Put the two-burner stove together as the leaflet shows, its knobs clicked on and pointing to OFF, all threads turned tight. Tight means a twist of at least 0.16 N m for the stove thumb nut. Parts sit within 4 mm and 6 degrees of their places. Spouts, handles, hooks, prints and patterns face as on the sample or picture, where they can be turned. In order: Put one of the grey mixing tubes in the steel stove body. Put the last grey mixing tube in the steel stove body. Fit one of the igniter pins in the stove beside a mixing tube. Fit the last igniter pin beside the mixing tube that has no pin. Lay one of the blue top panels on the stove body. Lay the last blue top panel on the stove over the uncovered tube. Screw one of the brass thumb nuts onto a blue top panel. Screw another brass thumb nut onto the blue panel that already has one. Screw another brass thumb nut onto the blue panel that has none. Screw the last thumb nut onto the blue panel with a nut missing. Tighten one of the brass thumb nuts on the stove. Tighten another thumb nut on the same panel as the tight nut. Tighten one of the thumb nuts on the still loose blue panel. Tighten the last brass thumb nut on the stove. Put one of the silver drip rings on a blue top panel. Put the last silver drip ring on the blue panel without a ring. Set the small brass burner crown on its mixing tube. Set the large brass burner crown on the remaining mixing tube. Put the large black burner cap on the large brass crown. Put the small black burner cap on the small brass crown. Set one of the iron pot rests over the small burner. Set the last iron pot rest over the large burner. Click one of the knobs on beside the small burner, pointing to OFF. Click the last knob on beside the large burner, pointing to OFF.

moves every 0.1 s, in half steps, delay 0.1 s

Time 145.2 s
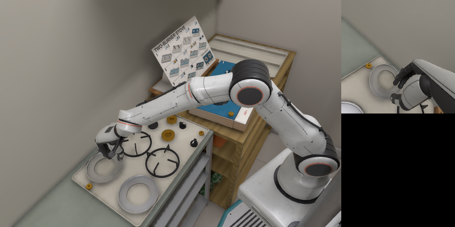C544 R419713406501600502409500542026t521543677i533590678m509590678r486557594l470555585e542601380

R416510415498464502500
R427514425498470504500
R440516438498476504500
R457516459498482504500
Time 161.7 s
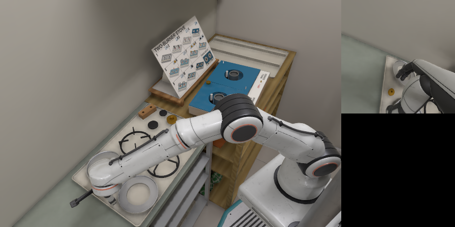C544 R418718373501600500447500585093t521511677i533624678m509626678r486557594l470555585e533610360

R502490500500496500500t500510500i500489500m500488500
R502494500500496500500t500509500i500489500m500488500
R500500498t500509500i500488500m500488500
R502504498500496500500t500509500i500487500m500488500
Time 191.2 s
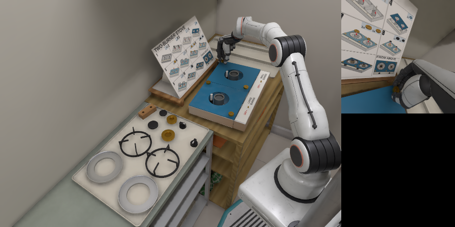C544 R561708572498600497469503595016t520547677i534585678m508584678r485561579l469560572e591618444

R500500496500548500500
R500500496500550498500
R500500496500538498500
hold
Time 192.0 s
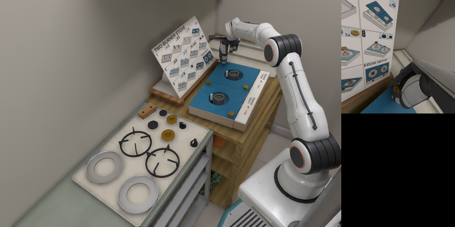C544 R561708572497600498509502600016t520547677i534585678m508585678r485561579l469560572e586616442

R492500503504500496500i500501500
R487500511502500498500t500499500i500502500m500502500
R480500523t501499500i500503500m500503500
R476500536t501499499i500504500m500504500
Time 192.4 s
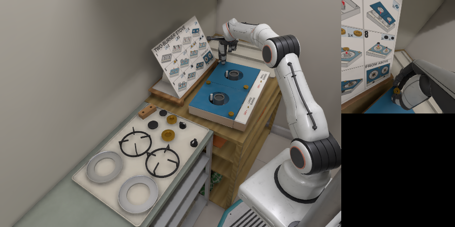C544 R560708573500600500509500600022t518543677i534586678m508586678r485561579l469560572e584617442

R489498545t502500499i500504500m500504500r500499502l500499502
R511498545t502503498i500502500r500497509l501497507
R534498534t501505498r500498506l501498505
R549496515t498505499m501500500l501498507
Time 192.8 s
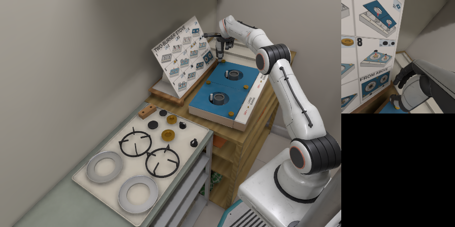C544 R557709581500600499510501600031t523538677i534591678m508591678r486559583l469558575e582629448

R551496489r501498505l500500504
R538496467t493499501l500500504
R513498455t495496501r500498504l501500502
R491498453t497495501r500500503l501500502
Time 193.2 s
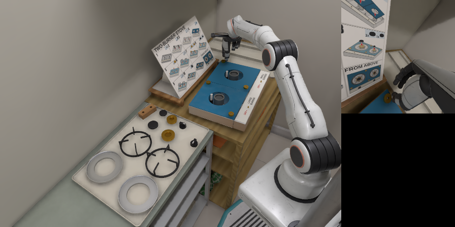C544 R567709580500600500510500600024t520546676i534591678m509591678r486556591l469557582e587624447

R472496464t499496501l501499502
R460496479t502495501r500501502
R458496503t504496501
R461498523t505499500
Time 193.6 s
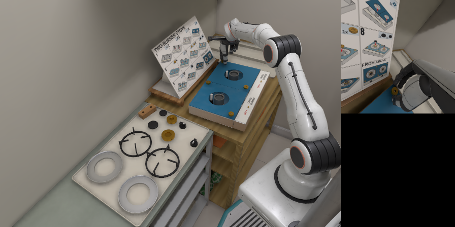C544 R561709573500600500509500600030t517540677i534591678m509591678r486557593l470556584e585617442

R478498538t505502500
R499498544
R525498538t502506499
R542496523t500506499
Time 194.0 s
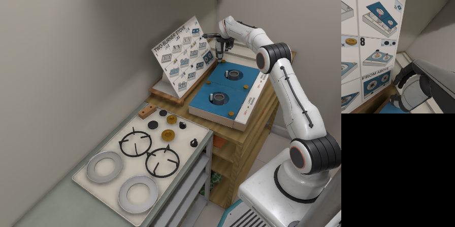C544 R557709581500600499509501600031t524538677i534591678m509591678r486557594l470556584e582627448

R550496501t497505499
R549496479t493501500
R527496460t493497501
R503498452t495494501
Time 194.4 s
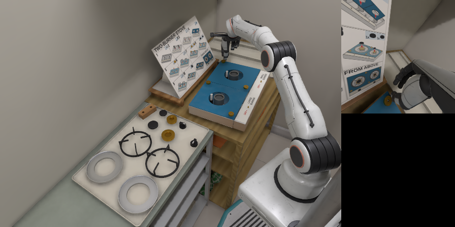C544 R566709581500600500510500600022t523547676i534591678m509591678r486557594l470556584e586626448

R481496457t498495501
R466498470t500494501
R457498489t503495501
R458498509t504497500
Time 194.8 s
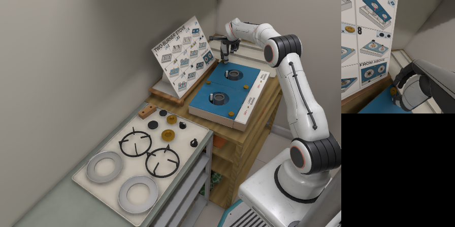C544 R562708574500600500509500600029t516541677i534591678m509591678r486557594l470556584e586617442

R470500528t506500500
R487500541t506503500
R511498541t504505500
R527498536t501507499
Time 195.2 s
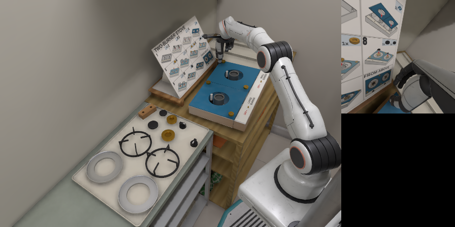C544 R556709579500600499509501600034t522536677i534591678m509591678r486557594l470556584e582625447

R516496527t499506499
R495498512t495505499
R475496482t497501500
R471496450t498499500
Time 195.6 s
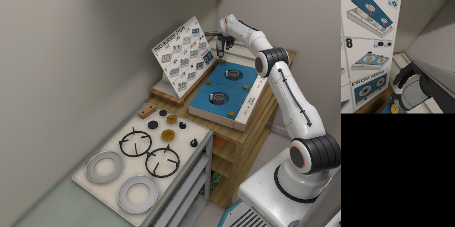C544 R558709585500600499509501600026t523544676i534591678m509591678r486557594l470556584e583634451

R500494436
R538496437
R541498459
R521500483
